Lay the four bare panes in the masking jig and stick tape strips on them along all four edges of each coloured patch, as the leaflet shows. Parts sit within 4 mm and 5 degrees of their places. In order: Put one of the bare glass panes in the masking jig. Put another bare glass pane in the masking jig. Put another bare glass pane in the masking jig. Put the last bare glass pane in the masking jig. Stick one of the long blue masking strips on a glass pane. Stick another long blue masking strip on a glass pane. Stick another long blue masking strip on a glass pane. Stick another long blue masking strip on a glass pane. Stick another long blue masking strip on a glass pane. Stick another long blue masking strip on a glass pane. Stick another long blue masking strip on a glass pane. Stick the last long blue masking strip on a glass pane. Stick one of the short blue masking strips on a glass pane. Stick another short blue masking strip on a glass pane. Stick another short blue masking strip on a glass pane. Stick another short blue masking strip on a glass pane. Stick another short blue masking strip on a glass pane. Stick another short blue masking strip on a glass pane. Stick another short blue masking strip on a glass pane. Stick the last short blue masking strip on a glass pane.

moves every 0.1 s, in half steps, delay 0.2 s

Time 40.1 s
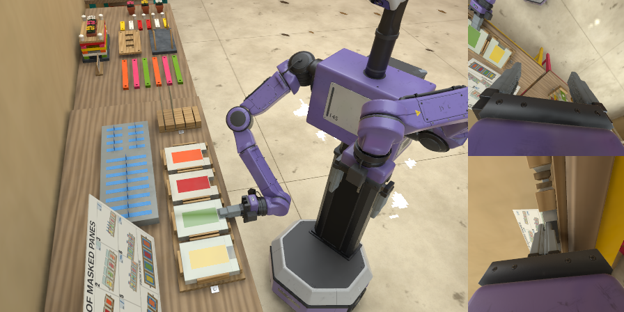C543 R494762459403500477500600500003e512712529 L571660388500600500572500430094e648614421

R500500500500500500510
R498500501
hold
R498498501
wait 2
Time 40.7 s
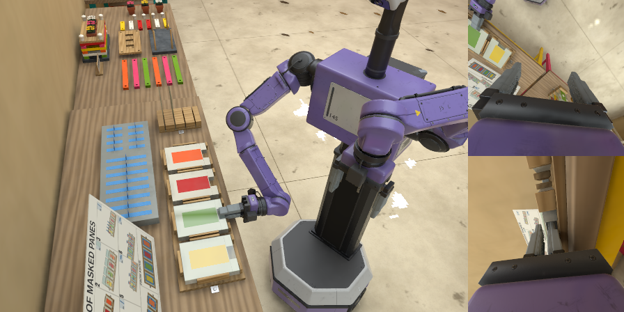C543 R494762460403500477500600500013e512712529 L571660388500600500572500430094e648614421

R503498500
R519498505
R536496509
R546488512
R537476511
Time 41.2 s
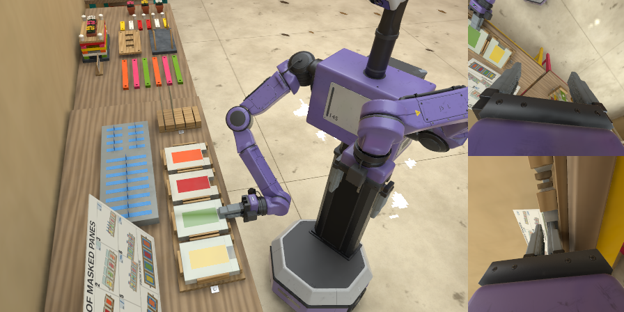C543 R495762460403500477500600500013e512712529 L571660388500600500572500430094e648614421

R516456510502502499500
R490446516502502493500
R457452533506504485500
R431468552508506475500
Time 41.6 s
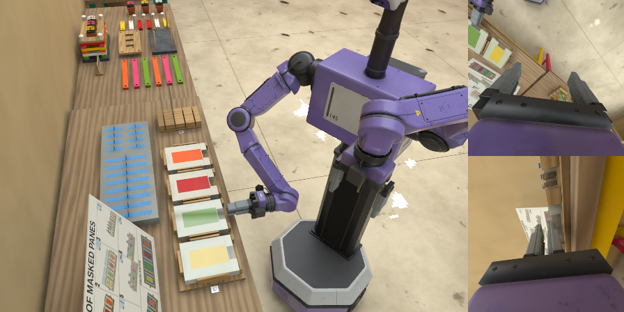C543 R502758462403501477501600500013e513715532 L571660388500600500572500430094e648614421

R411480568513508469500
R402484576515510464500
R400484583518512462500e454402589
R402484586519512461500e469408601
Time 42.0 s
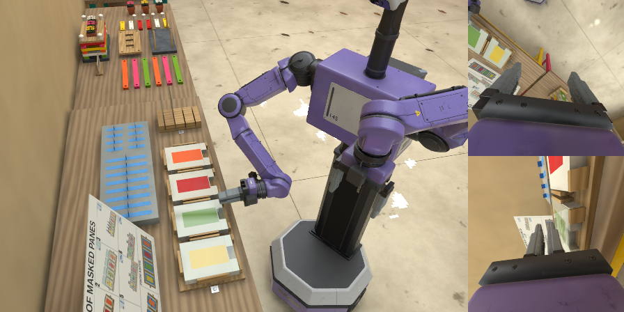C543 R489751471403517481516598506013e500699544 L571660388500600500572500430094e648614421

R408480589519512461500e484418606
R412476591519512461514e497424606
R417472594519514461500e509436612
R419468597519514461500
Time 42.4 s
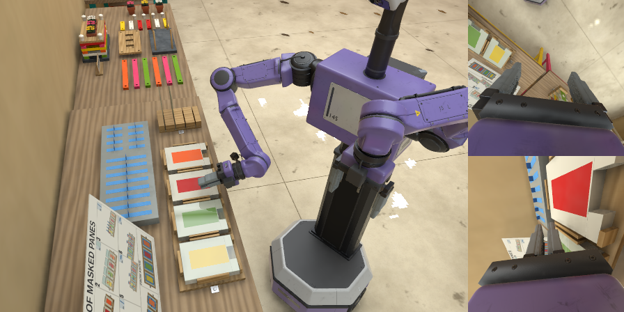C543 R474749484408538489537592514013e497687558 L571660388500600500572500430094e648614421

R425464601517514460500
R432462603514514460500
R440460606511514460500
R448458610508512460500
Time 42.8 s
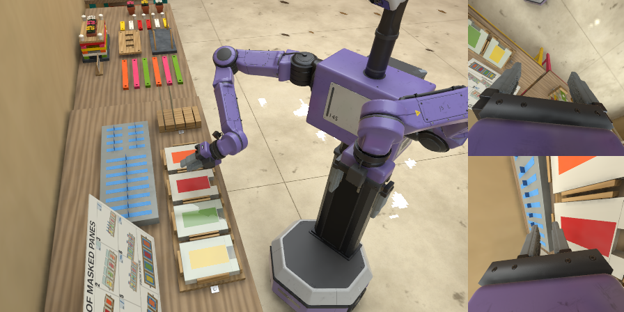C543 R458743503422562504561576521027e501675581 L571660388500600500572500430094e648614421

R453456613504512461500
R459456614502512462500
R466458616499512462500
R472460617496510464500
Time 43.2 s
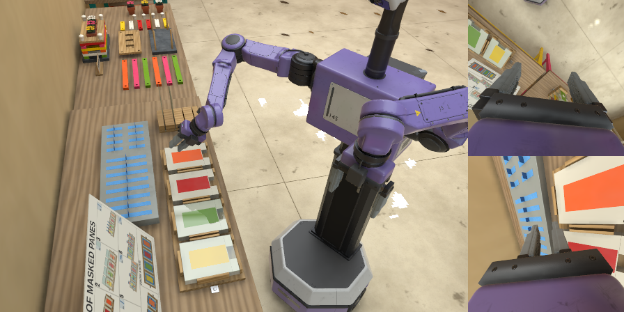C543 R449735523440579512579558518027e509673595 L571660388500600500572500430094e648614421

R477460620494506464500
R481464622492504465500
R482466623490502466500
R484470622490500469500e535504530
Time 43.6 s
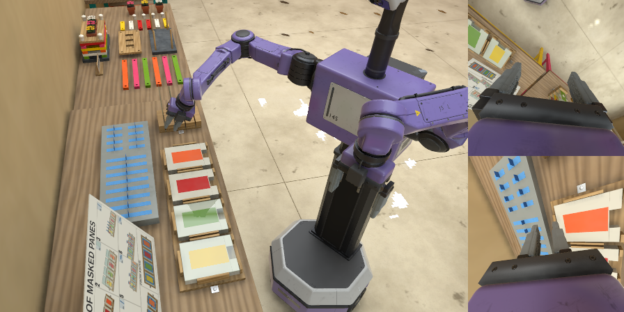C543 R444728544459591512591539513027e518674605 L571660388500600500572500430094e648614421

R485472624490498469500e526498522
R485474624491494471500
R486478625494492471500
R485482624494488474500
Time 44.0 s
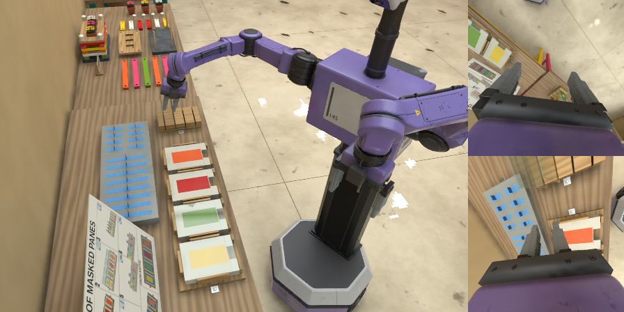C543 R441723566478597506597521511027e523674609 L571660388500600500572500430094e648614421

R485486621497486474500
R488490611497486477500
R492492587499488480500
R494494562500492487500
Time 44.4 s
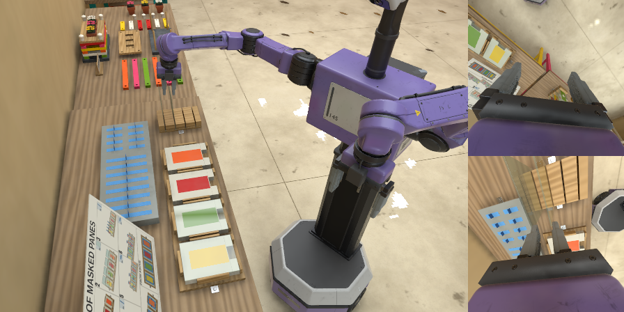C543 R439719587494600501598505518027e522674608 L571660388500600500572500430094e648614421

R495496532502494493500
hold
hold
hold
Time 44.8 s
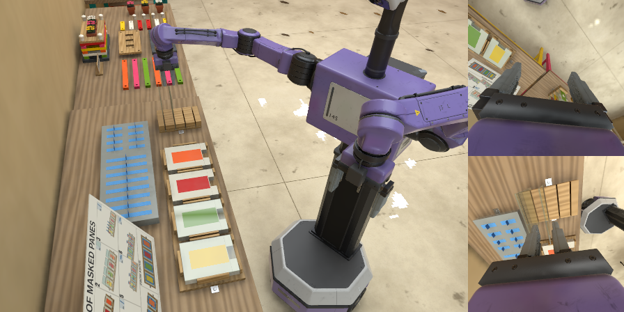C543 R437719598502600500597498523027e519673606 L571660388500600500572500430094e648614421

R502502499
R500514500
R500528500
R500542500
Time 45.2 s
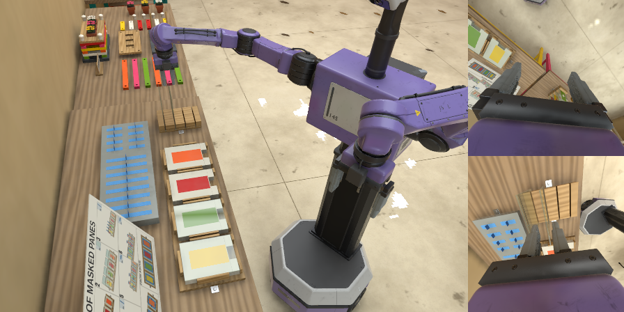C543 R437719598502600501597498523027e519673606 L571660388500600500572500430094e648614421

R503550500500502500500
R503546500
R501538502
R500522500
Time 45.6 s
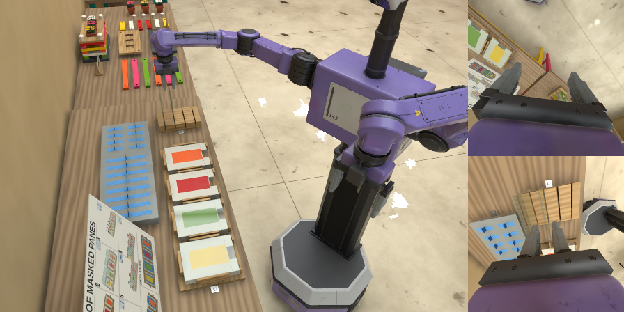C543 R437725598503600501597497523027e520673606 L571660388500600500572500430094e648614421

hold
hold
hold
R500498500501500502474
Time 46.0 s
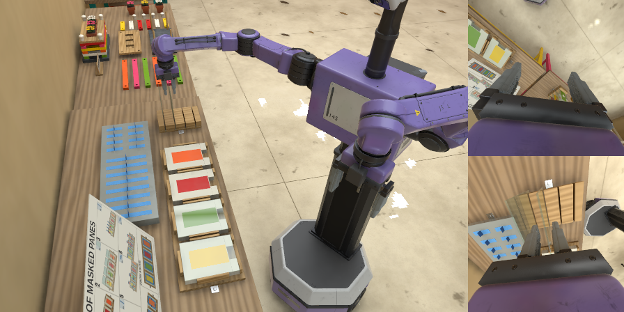C543 R438730598502600501597497523027e520674606 L571660388500600500572500430094e648614421

hold
hold
R500500500
R500494500
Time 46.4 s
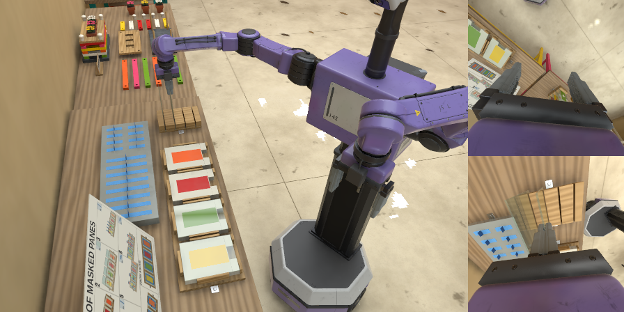C543 R438730598502600501597498523003e520674607 L571660388500600500572500430094e648614421

R500482500
R499466498
R499452498
R499450498
R499456498
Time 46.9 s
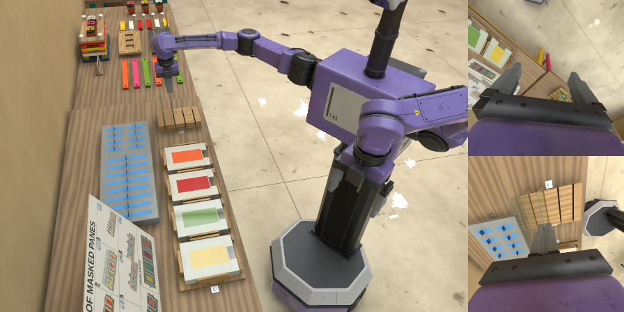C543 R437726598502600502597497523003e520674606 L571660388500600500572500430094e648614421

R499470498
hold
hold
hold
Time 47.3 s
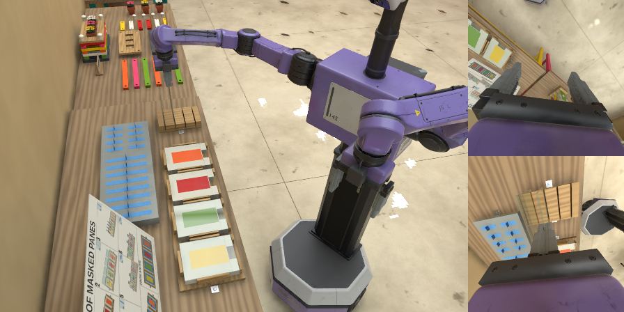C543 R437720598502600501597498523003e519673606 L571660388500600500572500430094e648614421

R509494480497504503500
R518490456495510507500
R529484422493516511500
R534482400493522516500
R535484378491526520500
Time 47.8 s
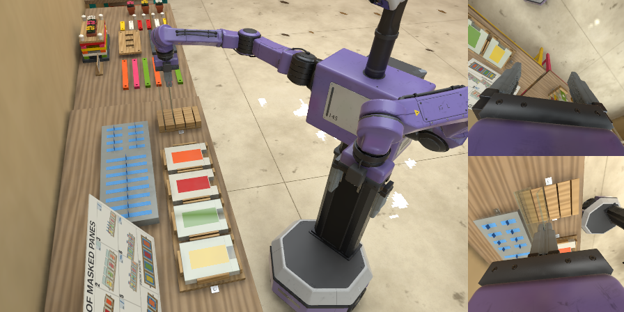C543 R439719593499600500598501519003e522674609 L571660388500600500572500430094e648614421

R533486370492526525500
R527490366493526526500
R522492366496524529500
R517498364495522532500
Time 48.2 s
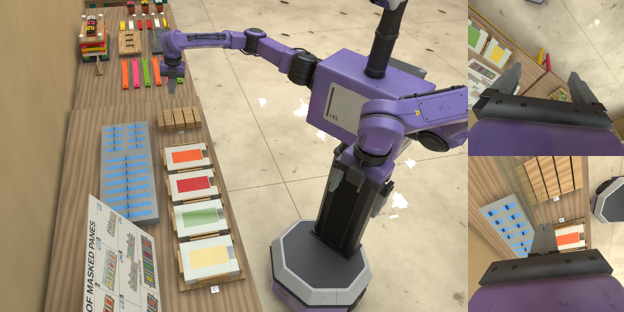C543 R444716573485599497599515504003e527675612 L571660388500600500572500430094e648614421

R512502363498520535500
R509508366501518538500
R506512366505514540500
R505518371506512542500
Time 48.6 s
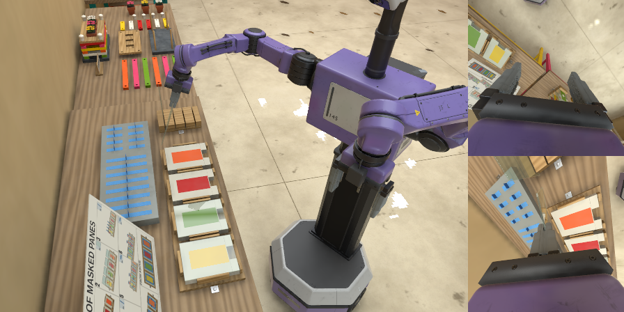C543 R447716549465594499593534490003e523674609 L571660388500600500572500430094e648614421

R504522375507510543500
R506528384508506545500
R508532393510502546500
R515536405510498546500
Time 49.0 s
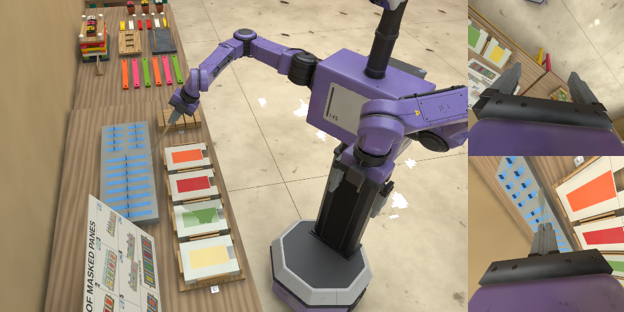C543 R448719529446584505583554485003e515672602 L571660388500600500572500430094e648614421

R520538414510496546500
R527542426510494546500
R536546434508490545500
R545550445508486545500
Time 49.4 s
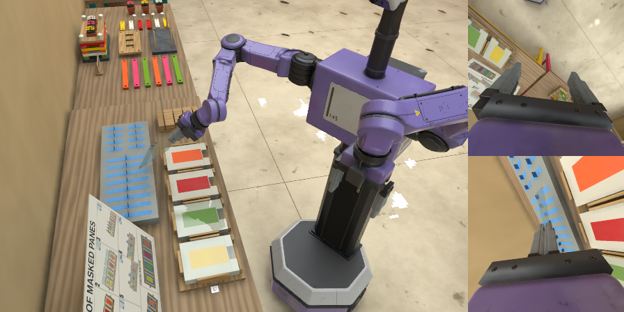C543 R449725512425565510564576488003e504672587 L571660388500600500572500430094e648614421

R556552454506484545500e479542434
R566552464504480543500e487550443
R576554473502478540500
R588556484501474538500
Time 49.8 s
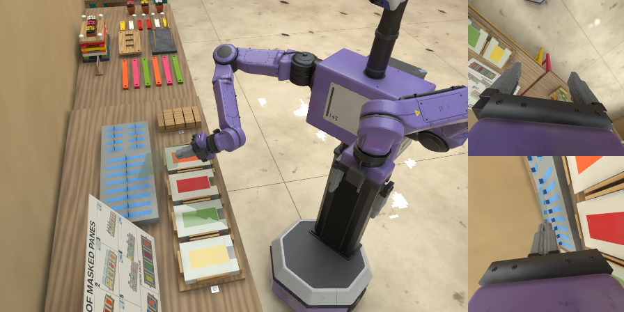C543 R457734501409541507541591496003e498677574 L571660388500600500572500430094e648614421

R596556494499474537500
R602554501498472535500
R600550505497474531500
R583542509496478524500
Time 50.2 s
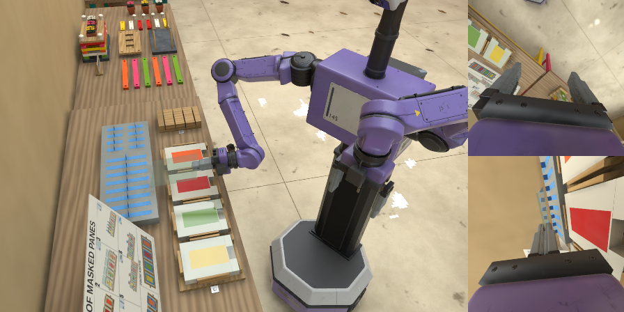C543 R474745498402515491515599501003e498690564 L571660388500600500572500430094e648614421

R562528509497484515500
R534514506498490510500
hold
hold
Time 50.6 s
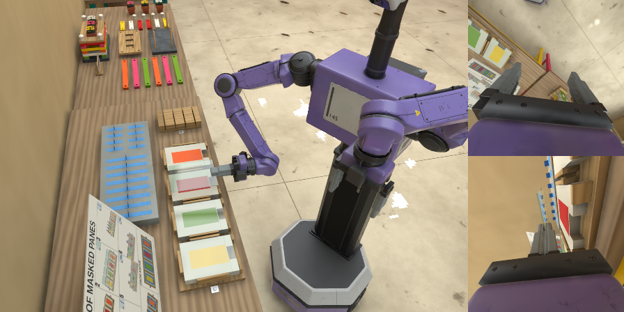C543 R488752499402501478501600500003e501699563 L571660388500600500572500430094e648614421

hold
R494508502503500497500
R490518503506502498500
R487528503509502495500
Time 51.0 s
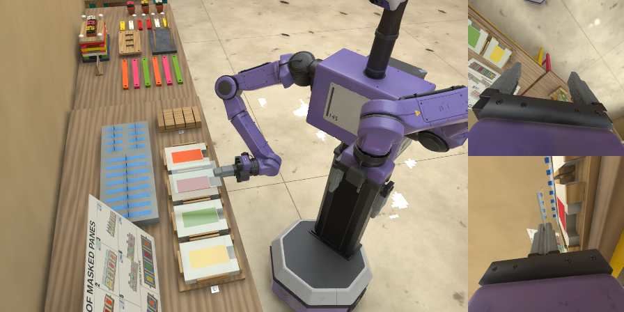C543 R488752499403500477500600500003e501699563 L571660388500600500572500430094e648614421

R486530501509500495500
R490528500507500496500
R494520499
R497512497
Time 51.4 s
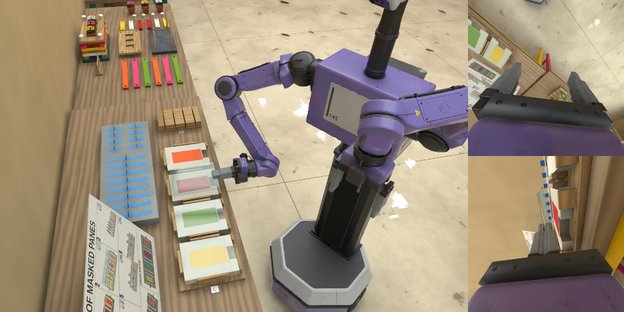C543 R486756500403504478503600505003e501699561 L571660388500600500572500430094e648614421

R495506494
R495502491
R495502491
R496506493497498503500
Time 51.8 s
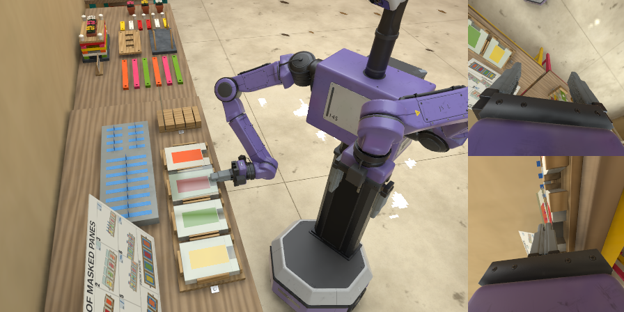C543 R485759499403505478504600506003e501699560 L571660388500600500572500430094e648614421

R496512495493498504500
R496516498489498506500
R496516498491500505500
R497510500
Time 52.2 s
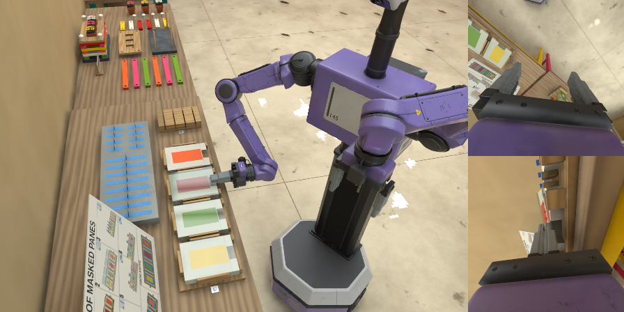C543 R485761498403503478502600503003e502702558 L571660388500600500572500430094e648614421

R498504501498500501500e498498491
hold
hold
hold
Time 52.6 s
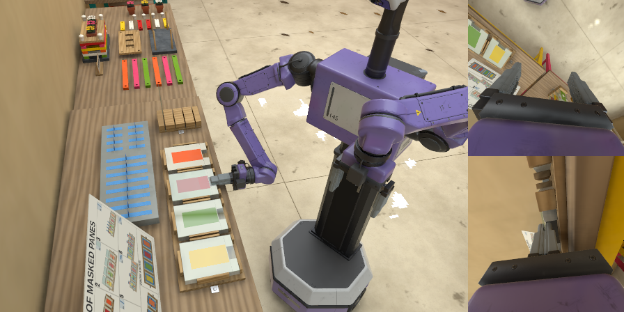C543 R485762498403500477500600500003e502703557 L571660388500600500572500430094e648614421

hold
R500500500
hold
hold
hold
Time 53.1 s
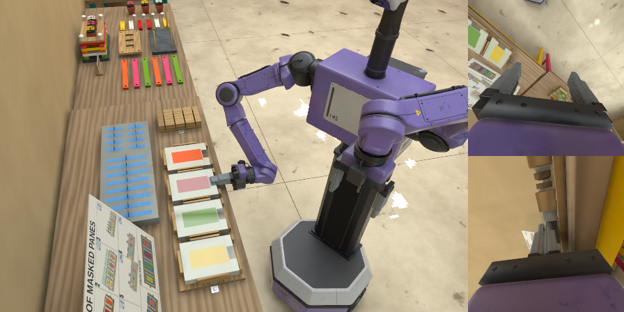C543 R485762498403500477500600500003e502703557 L571660388500600500572500430094e648614421

R500500500500500500510
R498500501
hold
hold
hold
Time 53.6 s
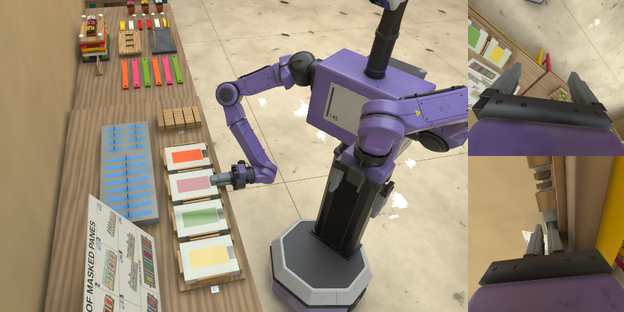C543 R485762498403500477500600500013e502702557 L571660388500600500572500430094e648614421

R500498500
R507498502
R525496505
R540494511
R544486510
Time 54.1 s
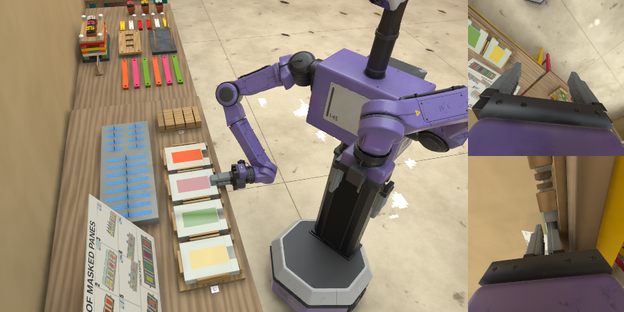C543 R486762499403500477500600500013e502703558 L571660388500600500572500430094e648614421

R530470509500502500500
R507448502500504497500
R476434499502510493500
R438432494503520487500
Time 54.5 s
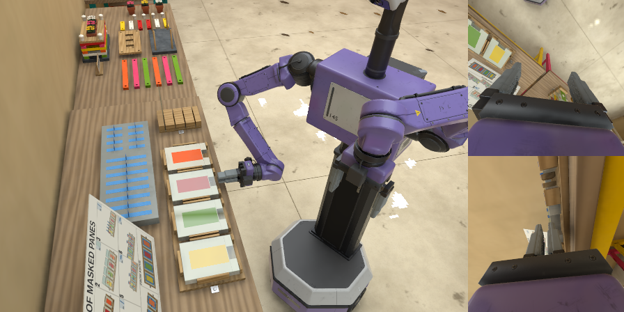C543 R492757500402501478501600500013e503704562 L571660388500600500572500430094e648614421

R410440494505528481500
R391446499505532475500
R386448506507532471500
R386450516506530466500
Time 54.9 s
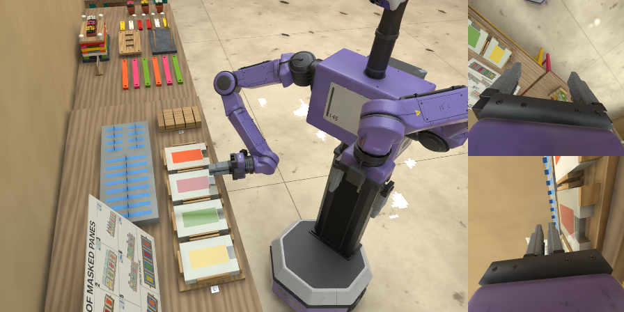C543 R479746500401511492511599502013e499692564 L571660388500600500572500430094e648614421

R391450525505528465500
R397452535505524462500
R402456544505520459514e512454562
R408458555504516458500
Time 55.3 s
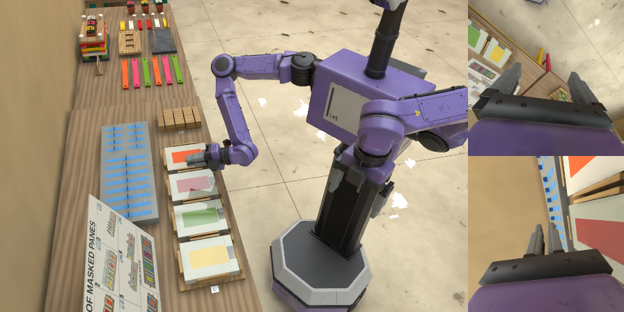C543 R461739503405529509529596502013e497682568 L571660388500600500572500430094e648614421

R416460564503514456500
R423462574500510456500
R431466580500506456500
R439470586499504454500
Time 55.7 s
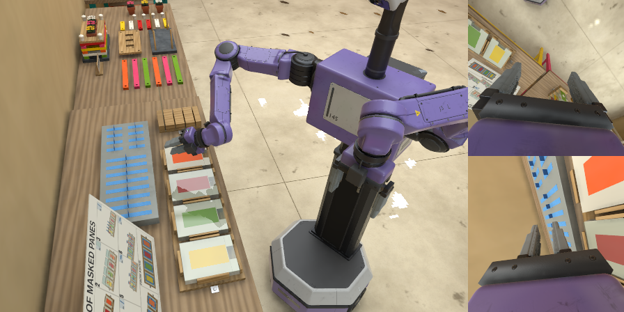C543 R445732512417552519553585500027e500675579 L571660388500600500572500430094e648614421

R446472591499500454500
R454474598496498454500
R459476604494496455500
R465478609493494457500
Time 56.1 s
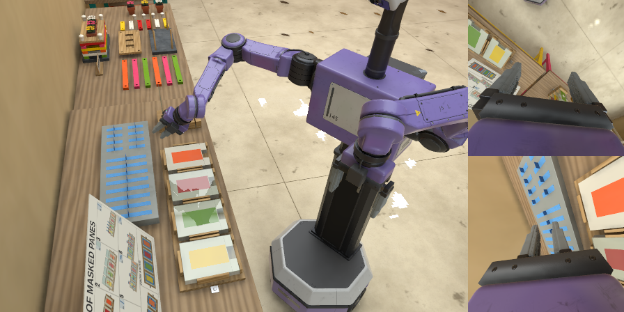C543 R433726530437575520577564499027e507672592 L571660388500600500572500430094e648614421

R472480614492492455500
R477482617492488455500
R483484621490488456500
R487486622491486458500
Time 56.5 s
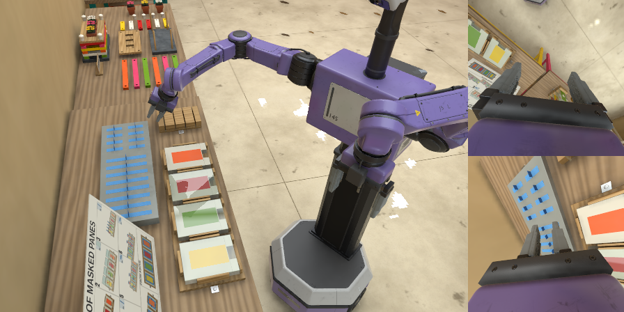C543 R428722550459590513591541500027e512672599 L571660388500600500572500430094e648614421

R492488626493484459500
R496488628492482462500
R500490627494480464500
R502492622495478468500
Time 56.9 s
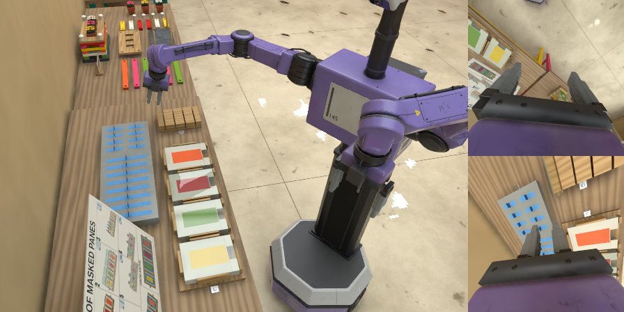C543 R426720572483598505598517507027e513672600 L571660388500600500572500430094e648614421

R505494610496478473500
R506496586498482481500
R506498557501488489500
R503498529503492495500
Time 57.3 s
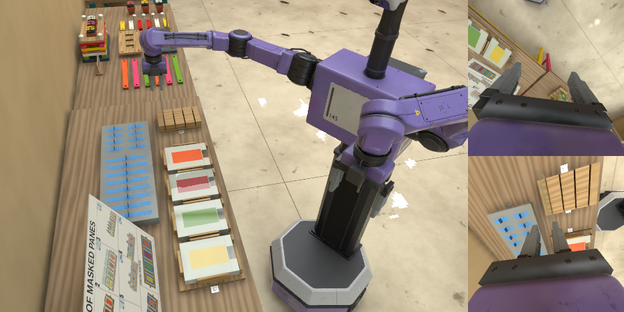C543 R426719592500600500598500520027e510670596 L571660388500600500572500430094e648614421

hold
hold
hold
hold
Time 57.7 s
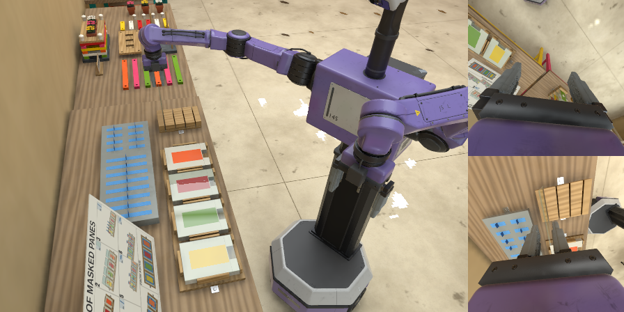C543 R427719595502600501597497523027e509670595 L571660388500600500572500430094e648614421

R500514500
R500528500
R500544500
R500550500
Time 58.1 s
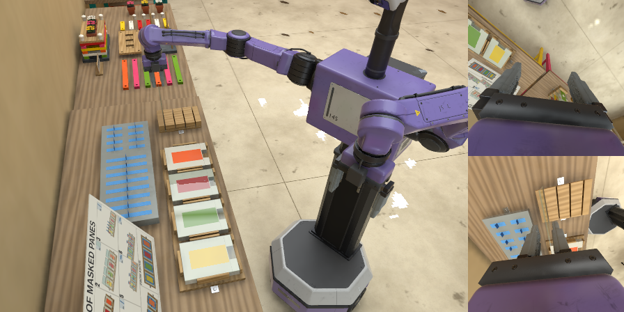C543 R427720595502600501597497523027e509670595 L571660388500600500572500430094e648614421

R501546502
R501538502
R501522502
hold
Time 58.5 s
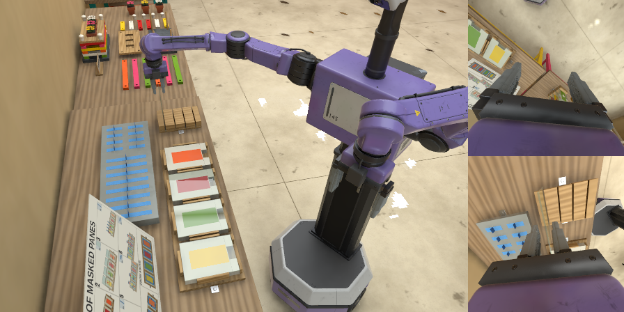C543 R427728595503600501597497523027e509671595 L571660388500600500572500430094e648614421

hold
hold
R502498499498502501474
hold
R500500500
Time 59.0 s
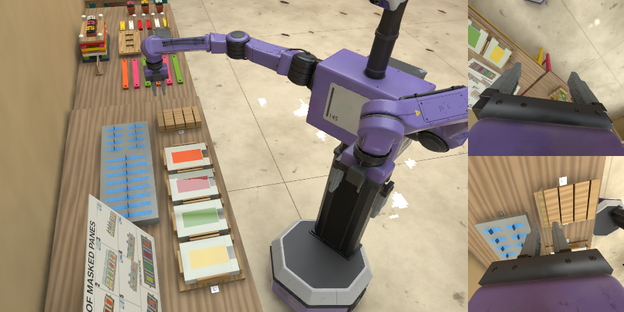C543 R427730595502600501597498523025e509671595 L571660388500600500572500430094e648614421

hold
R500494500
R499482498500500500500
R499466498
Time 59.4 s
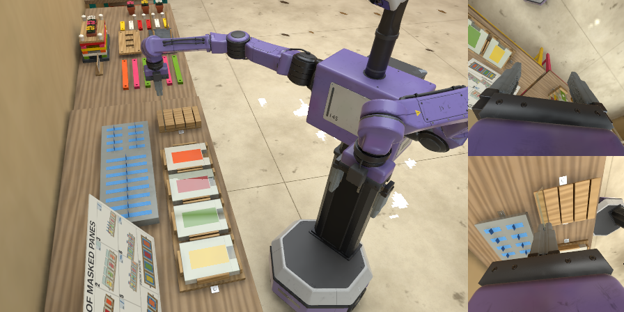C543 R427730595502600501597498522003e509671596 L571660388500600500572500430094e648614421

R499452498
R499450498
R499456498
R500470500
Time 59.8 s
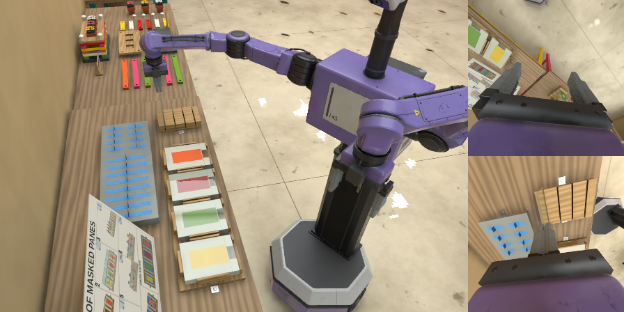C543 R427723595502600501597498523003e509670595 L571660388500600500572500430094e648614421

R500484500
hold
hold
hold
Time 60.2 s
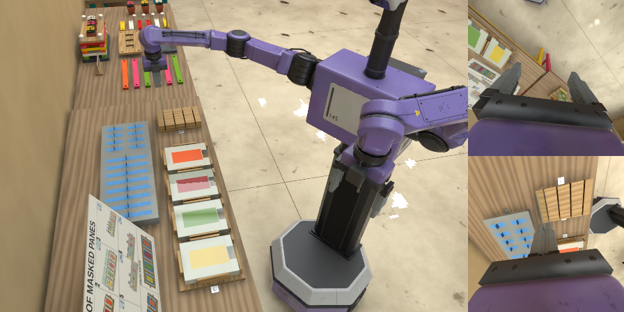C543 R426720595502600501597498522003e509670595 L571660388500600500572500430094e648614421

hold
hold
R502498499
hold
R502498499
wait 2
R502486483505502503500
R504476463511504507500
R507462432519506513500
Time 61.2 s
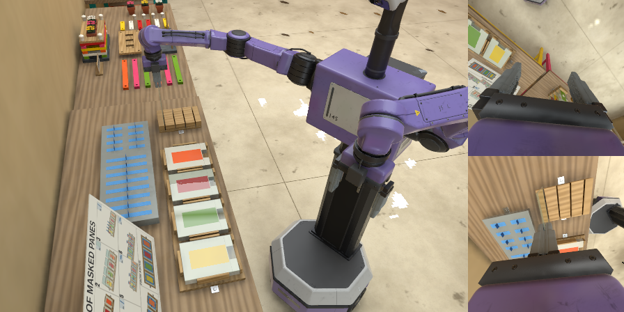C543 R426719595502600501598498522003e509670595 L571660388500600500572500430094e648614421

R512458410522510518500
R512456389522512523500
R515462379520514528500
R516470375517514530500
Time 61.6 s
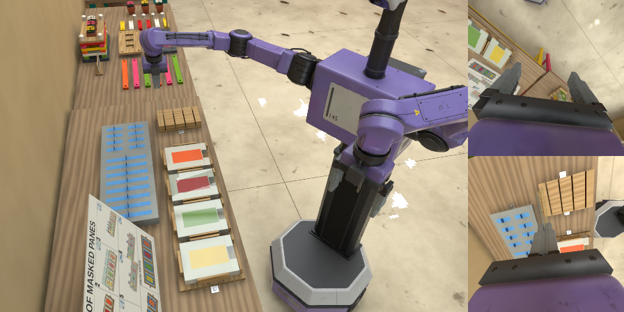C543 R427713583494599512598504518003e511671598 L571660388500600500572500430094e648614421

R519476373517516533500
R522482373514516535500
R524488372512516537500
R525494373508514538500
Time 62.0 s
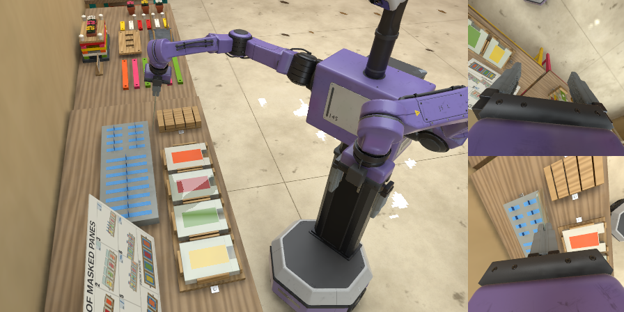C543 R431708558474593526597524509003e510670596 L571660388500600500572500430094e648614421

R528498373508514538500e468492451 Le502500499
R530504377507514541500
R532508378506514542500
R533512382504512546500
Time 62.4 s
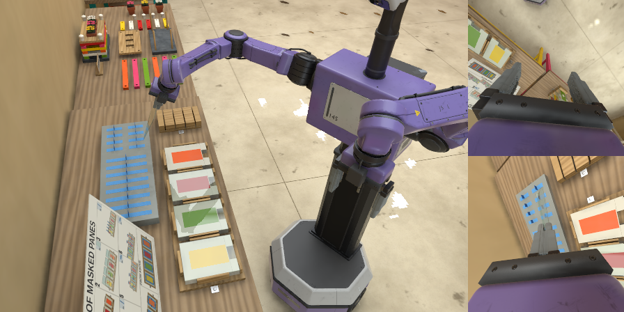C543 R435707536456583535589546503003e504668588 L571660388500600500572500430094e648614421

R535516388501510546500
R539522396501506546500
R541524404501504546500
R543528413501502546500e478512420
